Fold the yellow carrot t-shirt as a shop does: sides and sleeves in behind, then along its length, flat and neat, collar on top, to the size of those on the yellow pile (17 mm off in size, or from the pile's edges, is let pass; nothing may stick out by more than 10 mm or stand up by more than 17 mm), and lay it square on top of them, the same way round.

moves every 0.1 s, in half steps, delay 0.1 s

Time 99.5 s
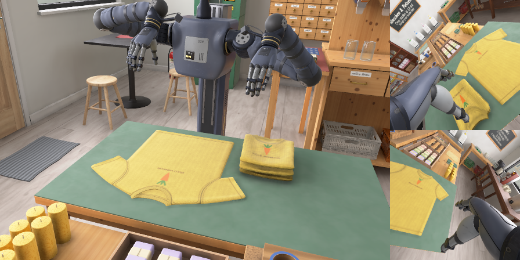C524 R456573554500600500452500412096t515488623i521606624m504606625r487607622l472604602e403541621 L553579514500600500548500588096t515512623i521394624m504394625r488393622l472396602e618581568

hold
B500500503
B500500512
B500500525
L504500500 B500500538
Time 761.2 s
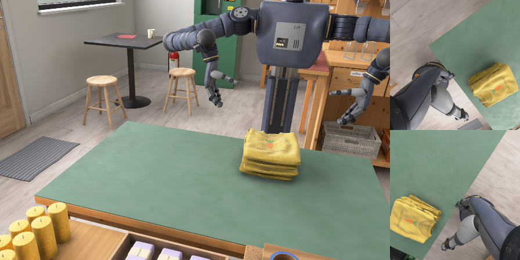C524 R533595544574552458449585514096t515491624i521603625m504603625r487604622l473600604e477564632 L627595514411543512459410516096t515509624i521400626m504397625r487396622l472397603e726537555

R499498503t500499500
hold
R500500500
hold
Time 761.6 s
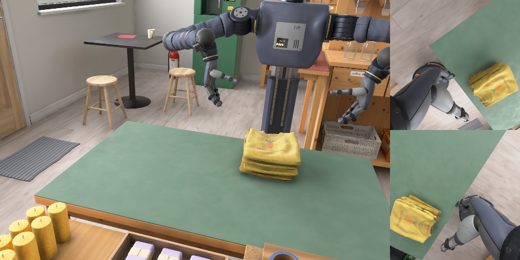C524 R532595545575552458449585514096t515489623i521604625m504604625r487604622l472603603e477563633 L628594514411543512459410516096t515510624i521401626m504396625r487395622l472397603e726537555

hold
hold
hold
hold
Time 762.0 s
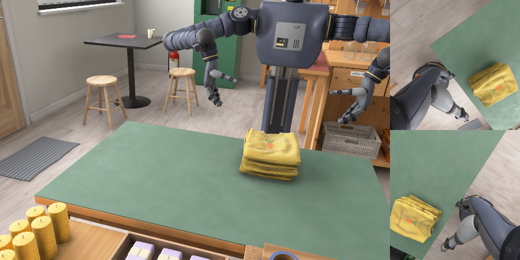C524 R532595545575552458449585514096t515489623i521604625m504604625r487604622l472603603e477563633 L628595514411543513459410516096t515510624i521401626m504396625r487395622l472397603e726537555

hold
hold
hold
hold
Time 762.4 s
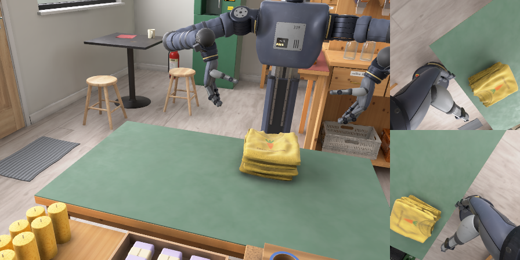C524 R532595545575552458449585514096t515489623i521604625m504604625r487604622l472603603e477563633 L628595514411543513459410516096t515510624i521401626m504396625r487395622l472397603e726537555

done
